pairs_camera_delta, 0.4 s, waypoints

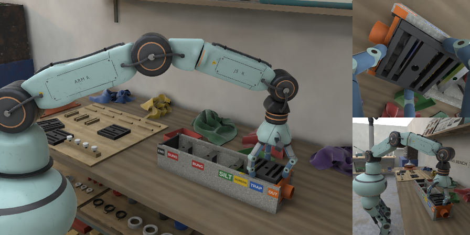R 270 147 1023, -2 92 38, -81 -24 53, 95, tips 0 -47 147, 53 26 147, -54 26 147. Base. Camera 616, 2 -93 -37

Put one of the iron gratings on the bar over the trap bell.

position x=+0 y=+0 z=+0 rotation rx=+0.1 ry=+0.0 rz=-0.1 grip=+27 thumb thumb_x=+0 thumb_y=-18 thumb_z=+0 index index_x=+10 index_y=+8 index_z=+0 middle middle_x=-8 middle_y=+8 middle_z=+0 | base forward=+0 left=+0 turn_left=+0.0
